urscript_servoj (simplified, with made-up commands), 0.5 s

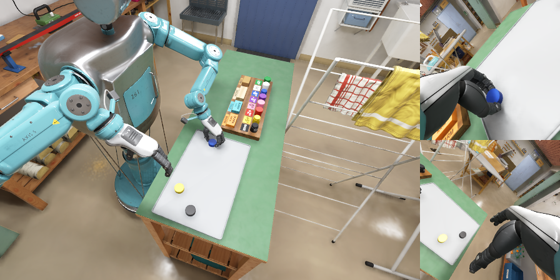R joints 110 89 -71 140 86 -87 51, 368 -330 308, 0 0 -100, 100 0 0, 96, tips 15 -12 123, 21 106 124, 4 106 125. L joints 72 23 -95 111 26 -79 84, 450 21 20, 0 0 -100, -98 19 0, 30, tips 15 -24 124, 24 -70 125, 6 -69 125. Torso joints 302. Base. Camera 602 -576 797, -17 60 -78, 95 32 4
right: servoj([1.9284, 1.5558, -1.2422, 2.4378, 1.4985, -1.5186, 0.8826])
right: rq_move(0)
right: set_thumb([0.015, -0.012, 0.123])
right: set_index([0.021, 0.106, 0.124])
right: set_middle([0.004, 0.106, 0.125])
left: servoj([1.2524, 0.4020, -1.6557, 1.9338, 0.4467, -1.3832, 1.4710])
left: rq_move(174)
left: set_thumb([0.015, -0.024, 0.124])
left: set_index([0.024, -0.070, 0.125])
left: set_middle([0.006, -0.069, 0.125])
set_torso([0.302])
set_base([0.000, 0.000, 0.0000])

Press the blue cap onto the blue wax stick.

right: servoj([1.9299, 1.5551, -1.2408, 2.4375, 1.5001, -1.5204, 0.8829])
left: servoj([1.3017, 0.4240, -1.6182, 1.9883, 0.5119, -1.4260, 1.4522])
left: rq_move(214)
left: set_thumb([0.017, -0.049, 0.116])
left: set_index([0.022, -0.055, 0.121])
left: set_middle([0.006, -0.057, 0.120])
